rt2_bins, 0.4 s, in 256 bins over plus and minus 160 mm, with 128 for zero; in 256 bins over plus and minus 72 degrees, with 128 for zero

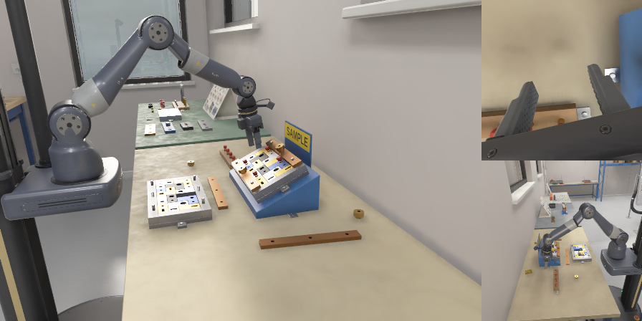R 656 93 81, 18 4 -98, 15 -99 -1, 57. Base. Camera 296 -1138 457, 23 92 -32, 97 -25 -3

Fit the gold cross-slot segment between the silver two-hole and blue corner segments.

0 211 120 123 128 125 131 123 128 128 128
